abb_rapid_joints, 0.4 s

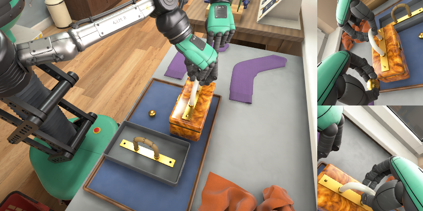R joints 81 -1 -74 57 34 -76 63, 646 65 904, 0 -2 -100, 99 -10 1, 12, tips 15 32 124, 24 59 125, 6 60 125, -10 43 56, -22 42 51. L joints 79 21 -46 32 85 -83 -75, 659 204 903, 1 0 -100, -23 97 -1, 17, tips 15 -31 124, 24 -62 125, 6 -64 125, -10 -43 56, -22 -41 51. Torso joints 245. Camera 662 -340 1270, -20 60 -78, 96 29 -3
T_ROB_R: MoveAbsJ [80.7,-0.9,-74.4,56.7,34.3,-76.3,63.2], vmax, fine, tool0;
T_ROB_R: g_MoveTo 12.4;
T_ROB_R: Set_thumb [15.0,31.9,124.3];
T_ROB_R: Set_index [24.3,59.1,125.3];
T_ROB_R: Set_middle [6.4,59.5,124.9];
T_ROB_R: Set_ring [-10.1,42.6,55.7];
T_ROB_R: Set_little [-21.7,41.5,51.2];
T_ROB_L: MoveAbsJ [79.2,20.7,-46.0,31.6,85.4,-82.9,-75.0], vmax, fine, tool0;
T_ROB_L: g_MoveTo 16.9;
T_ROB_L: Set_thumb [14.8,-31.2,123.9];
T_ROB_L: Set_index [23.7,-61.9,125.1];
T_ROB_L: Set_middle [6.1,-64.2,125.2];
T_ROB_L: Set_ring [-10.2,-42.6,55.8];
T_ROB_L: Set_little [-21.8,-41.4,51.0];
Set_torso [245.1];

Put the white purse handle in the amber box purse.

T_ROB_R: MoveAbsJ [80.7,-0.7,-74.4,57.1,34.3,-76.5,63.3], vmax, fine, tool0;
T_ROB_R: g_MoveTo 31.0;
T_ROB_R: Set_thumb [14.9,21.8,124.3];
T_ROB_R: Set_index [24.1,71.4,125.3];
T_ROB_R: Set_middle [6.4,71.0,124.8];
T_ROB_R: Set_ring [-10.1,39.6,58.7];
T_ROB_R: Set_little [-21.7,40.5,55.2];
T_ROB_L: MoveAbsJ [79.2,20.8,-46.0,31.7,85.4,-82.9,-75.0], vmax, fine, tool0;
T_ROB_L: g_MoveTo 2.0;
T_ROB_L: Set_thumb [16.8,-49.2,117.9];
T_ROB_L: Set_index [21.5,-51.9,122.1];
T_ROB_L: Set_middle [6.1,-56.3,122.3];
T_ROB_L: Set_ring [-10.5,-42.1,56.0];
T_ROB_L: Set_little [-21.2,-40.5,51.8];
